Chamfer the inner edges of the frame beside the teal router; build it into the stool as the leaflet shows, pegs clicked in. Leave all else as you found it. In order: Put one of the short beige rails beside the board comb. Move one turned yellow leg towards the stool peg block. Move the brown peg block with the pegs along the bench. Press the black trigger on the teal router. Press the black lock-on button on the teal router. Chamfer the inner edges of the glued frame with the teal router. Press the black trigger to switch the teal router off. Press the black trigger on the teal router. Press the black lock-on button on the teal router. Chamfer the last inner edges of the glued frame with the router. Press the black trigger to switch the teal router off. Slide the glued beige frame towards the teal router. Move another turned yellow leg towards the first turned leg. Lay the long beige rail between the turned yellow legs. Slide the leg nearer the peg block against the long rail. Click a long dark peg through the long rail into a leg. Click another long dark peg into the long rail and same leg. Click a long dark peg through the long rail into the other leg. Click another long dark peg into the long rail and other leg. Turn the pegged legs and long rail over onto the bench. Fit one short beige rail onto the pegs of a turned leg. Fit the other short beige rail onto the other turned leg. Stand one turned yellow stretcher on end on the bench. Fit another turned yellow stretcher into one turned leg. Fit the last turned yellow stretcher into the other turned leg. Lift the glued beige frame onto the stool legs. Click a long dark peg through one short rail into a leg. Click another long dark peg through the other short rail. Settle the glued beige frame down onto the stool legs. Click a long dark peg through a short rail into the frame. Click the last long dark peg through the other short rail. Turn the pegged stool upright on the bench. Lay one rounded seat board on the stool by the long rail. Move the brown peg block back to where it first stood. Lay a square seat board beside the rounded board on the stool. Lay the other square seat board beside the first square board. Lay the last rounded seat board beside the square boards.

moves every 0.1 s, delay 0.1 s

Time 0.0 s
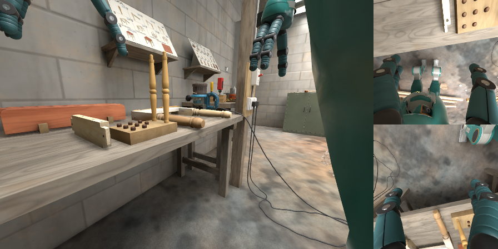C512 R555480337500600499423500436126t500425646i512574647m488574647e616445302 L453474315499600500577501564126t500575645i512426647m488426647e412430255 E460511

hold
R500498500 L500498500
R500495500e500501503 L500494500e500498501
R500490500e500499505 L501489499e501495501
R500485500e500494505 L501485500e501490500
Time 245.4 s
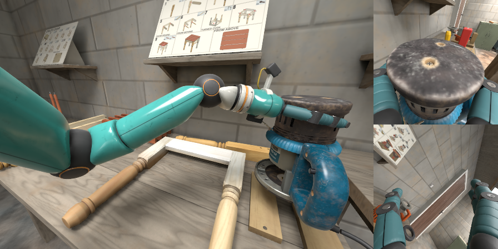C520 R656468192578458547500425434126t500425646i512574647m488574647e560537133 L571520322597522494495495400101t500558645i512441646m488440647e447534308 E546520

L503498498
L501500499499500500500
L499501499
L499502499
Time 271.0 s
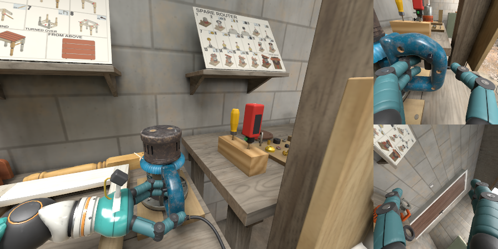C516 R635469310523458588546425452126t500425646i512574647m488574647e608539201 L494562311591520537538501407057t500538645i512463646m488463647e408546223 E501516

hold
hold
hold
hold
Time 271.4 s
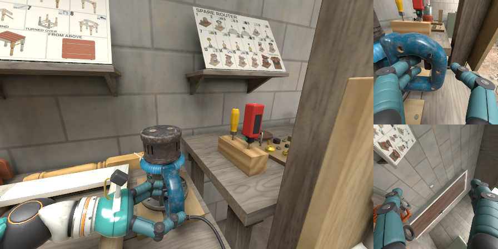C516 R635469310523458588546425452126t500425646i512574647m488574647e608539201 L494562311591520537537501407056t500537645i512464646m488464647e408546223 E501516

L493498497
L485497494
L478495491
L473493489
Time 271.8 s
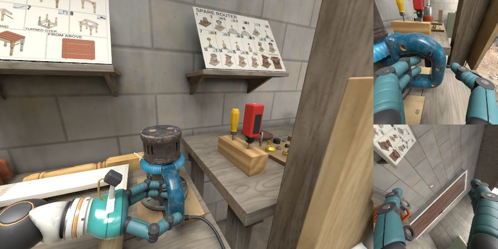C516 R635469310523458588546425452126t500425646i512574647m488574647e608539201 L491561310591520537537501407056t500537645i512464646m488464647e406545221 E501516

L472492488
L474490489
L474488489
L476487490
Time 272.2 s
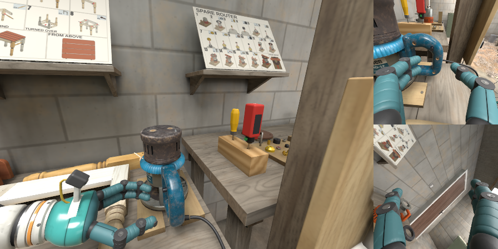C516 R635469310523458588546425452126t500425646i512574647m488574647e608539201 L479558305591520537538501407056t500537645i512464646m488464647e398542214 E501516

L480489492
L485492494
L492495497
hold
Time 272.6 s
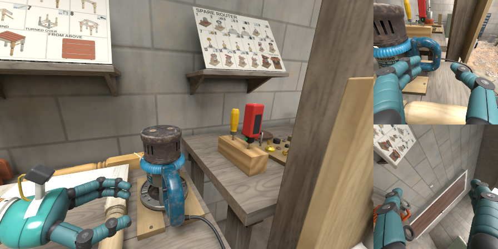C516 R635469310523458588546425452126t500425646i512574647m488574647e608539201 L470553301591520537538501407056t500537645i512464646m488464647e393538209 E501516

hold
hold
L494499503504502505500t500508500i500491500m500491500
L486498505509504511500t500517500i500483500m500483500
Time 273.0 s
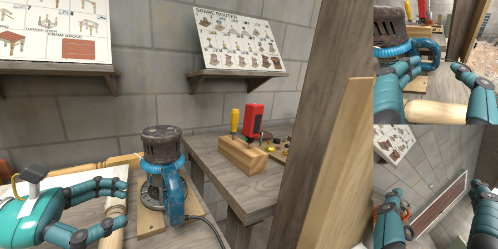C516 R635469310523458588546425452126t500425646i512574647m488574647e608539201 L469552301591521537537502407057t500538645i512464646m488464647e393538209 E501516

L481497508512506516500t500524500i500476500m500476500
L478498509514507519500t500527500i500473500m500475500
L478497510515509520500t500521500i500478500m500481500
L479498509514510520500t500511501i500486500m500487500
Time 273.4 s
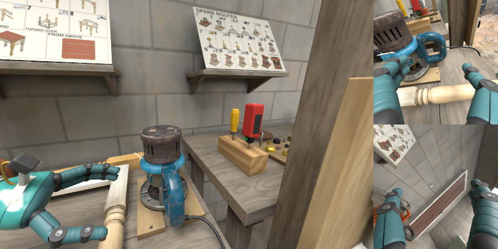C516 R635469310523458588546425452126t500425646i512574647m488574647e608539201 L460552304587536534524528407112t500566646i512436647m488437647e386532214 E501516

L479498510513510521500t500506500m500492499
L480499510513511521500t500504500i500498500
L480499510512512521500t500502499
L479500510511513521500
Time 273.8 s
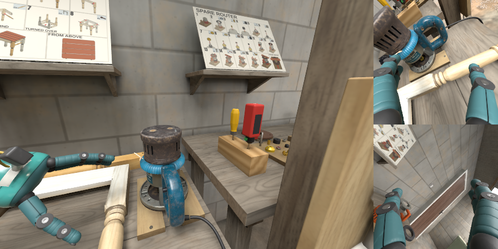C516 R635469310523458588546425452126t500425646i512574647m488574647e608539201 L451551309577556529496551414126t500575646i512426647m488426647e379523221 E501516

L479501509510513521500
L479501509509514521500
L478501510507514521500
L476502510506514522500
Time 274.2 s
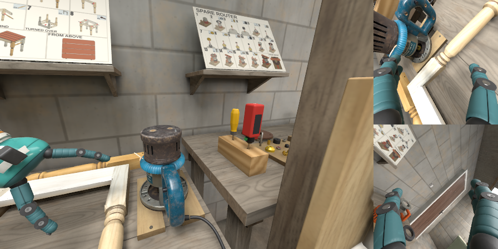C516 R635469310523458588546425452126t500425646i512574647m488574647e608539201 L441552313561575524461556427126t500575645i512426647m488426646e374514230 E501516

L475502510505514522500
L474502510504515522500
L473501509502515522500
L471500508501514522500
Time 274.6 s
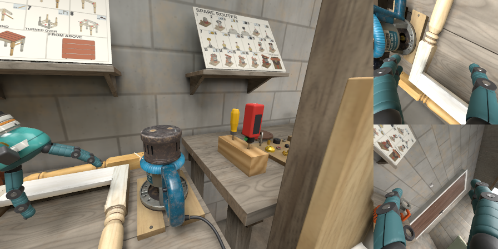C516 R635469310523458588546425452126t500425646i512574647m488574647e608539201 L429554317538591519429542443126t500575645i512426647m488426646e372505239 E501516

L470499508499514522500
L470497507497514523500
L469493508497513523500
L472490507497511520500
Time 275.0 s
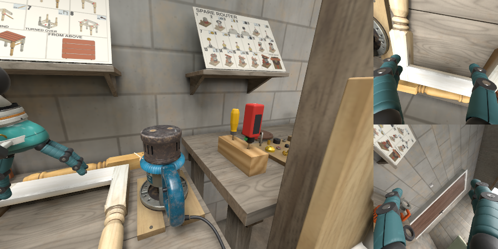C516 R635469310523458588546425452126t500425646i512574647m488574647e608539201 L415553320508599512409512460126t500575645i512426647m488426646e373498248 E501516

L483483507500506512500
L495477507504502504500
L500484504
hold
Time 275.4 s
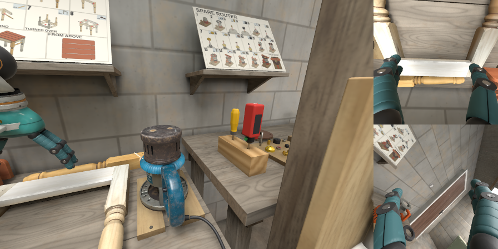C516 R635469310523458588546425452126t500425646i512574647m488574647e608539201 L408545324494599514405499468126t500575645i512426647m488426646e373492252 E501516

L500500501
hold
L502501500501499499500t500495500i500504500m500505500
L511507497501497494500t500487500i500512500m500513500
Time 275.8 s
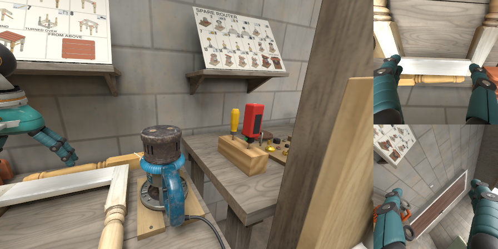C516 R635469310523458588546425452126t500425646i512574647m488574647e608539201 L409545324494599514405499467126t500575645i512426647m488426646e373491252 E501516

L522514495501494488500t500488500m500512500
L532518492501490482500t500490500i500510499m500511500
L537520491501487478500t500493500i500510499m500512500
L537518489499486477500t500495500i500511500m500512500
